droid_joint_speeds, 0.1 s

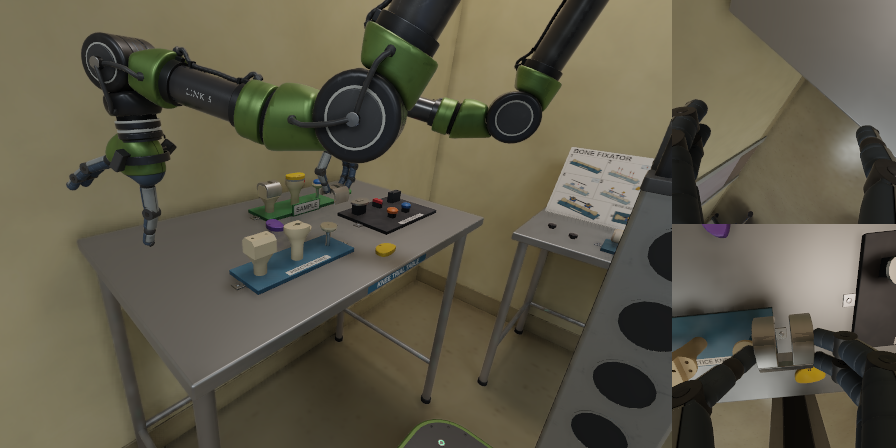R joints -22 12 90 35 -86 114, 507 18 997, 0 -3 -100, 1 -100 3, 45, tips 0 -31 145, 12 31 147, -12 31 147. L joints 29 17 86 0 -109 0, 572 488 1018, 49 27 -83, -73 -40 -56, 126, tips 0 75 145, 12 -74 147, -12 -74 147. Torso joints 808. Base. Camera -66 633 1240, 62 -68 -38, -72 -69 6

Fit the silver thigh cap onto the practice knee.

[-0.47, 0.21, -0.26, -0.15, 0.30, 0.36, 0.76, 0.000, 0.000, 0.000, 0.000, 0.000, 0.000, 0.000, 0.000, 0.000, 0.00, 0.00, 0.00, 0.00, 0.00, 0.00, 0.00, 0.000, 0.000, 0.000, 0.000, 0.000, 0.000, 0.000, 0.000, 0.000, 0.000, 0.000, 0.000, 0.00]
